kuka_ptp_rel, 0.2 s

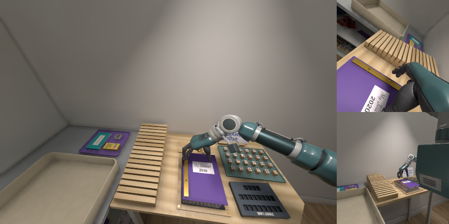R joints 79 61 -81 108 111 -64 -42, 462 -134 112, -7 1 -100, 12 99 0, 96, tips 16 -11 124, 23 102 126, 6 100 126, -10 40 66, -22 40 59. Torso joints 616. Base. Camera 142 -4 578, 84 0 -55, 0 -100 0

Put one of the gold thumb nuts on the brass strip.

SET_middle({middle_x -0.7, middle_y 1.8, middle_z 0.7})
